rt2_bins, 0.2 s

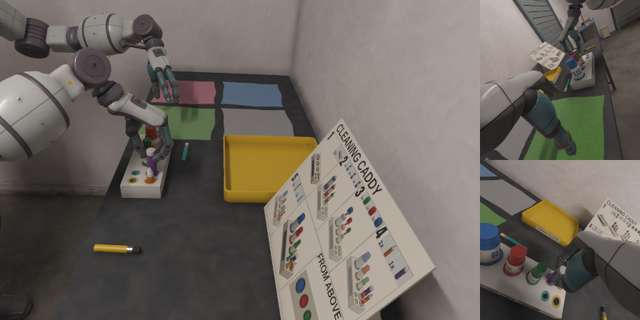R 705 -62 106, 1 1 -100, 100 -1 1, 15, tips 22 40 153, 30 75 155, 6 74 155. L 684 320 97, 14 -22 -97, -48 84 -26, 119, tips 21 14 152, 30 -130 154, 6 -130 154. Base. Camera 881 -876 611, 6 84 -54, 100 -3 6

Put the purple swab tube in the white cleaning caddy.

0 128 128 125 128 128 128 254 128 128 128 128 128 128 128 128 128 128 128 128 128 128 128 0 128 128 128 128 128 128 128 128 128 128 128 128
